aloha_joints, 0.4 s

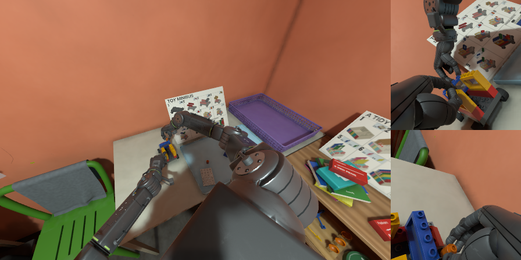R joints 34 47 -33 67 74 -50 -22, 592 -369 831, -1 12 -99, 94 33 3, 9, tips 13 29 105, 20 50 105, 5 50 105, -8 36 47, -18 35 43. L joints 43 -5 -84 69 -12 -32 63, 483 -246 822, 33 -35 -88, -61 64 -48, 0, tips 28 -66 79, 24 -92 102, 4 -34 54, -8 -32 49, -18 -31 46. Torso joints 753. Base. Head -50 44. Camera 106 -65 1427, 47 -55 -69, -76 -65 0
[0.746, -0.079, -1.459, 1.210, -0.215, -0.550, 1.094, 0.00, 0.028, -0.066, 0.079, 0.024, -0.092, 0.102, 0.004, -0.034, 0.054, -0.008, -0.032, 0.049, -0.018, -0.031, 0.046, 0.602, 0.822, -0.575, 1.172, 1.300, -0.878, -0.376, 0.11, 0.013, 0.029, 0.105, 0.020, 0.050, 0.105, 0.005, 0.050, 0.105, -0.008, 0.036, 0.047, -0.018, 0.035, 0.043, 0.753, 0.000, 0.000, 0.000, -0.868, 0.761]

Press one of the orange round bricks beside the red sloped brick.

[0.750, -0.082, -1.463, 1.202, -0.202, -0.554, 1.090, 0.00, 0.028, -0.066, 0.080, 0.022, -0.083, 0.105, 0.004, -0.034, 0.053, -0.008, -0.031, 0.049, -0.018, -0.031, 0.046, 0.594, 0.815, -0.575, 1.170, 1.298, -0.866, -0.377, 0.00, 0.014, 0.040, 0.101, 0.019, 0.044, 0.103, 0.005, 0.045, 0.103, -0.008, 0.035, 0.048, -0.018, 0.035, 0.043, 0.752, 0.000, 0.000, 0.000, -0.867, 0.761]
